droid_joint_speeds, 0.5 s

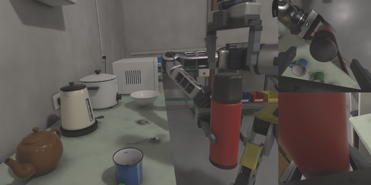R joints 94 52 -122 123 -39 -26 -58, 469 -50 126, 63 74 -22, 76 -65 -1, 72. L joints 120 -9 -87 44 -67 109 -138, 459 -64 339, 0 0 -100, 29 96 0, 110. Torso joints 306. Camera 931 154 384, -60 -76 -25, -77 63 -6

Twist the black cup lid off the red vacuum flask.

[0.00, 0.00, 0.00, 0.00, 0.00, 0.00, 0.00, 0.43, -0.11, 0.09, -0.03, 0.26, -0.03, -0.14, 0.12, 0.00, 0.000]
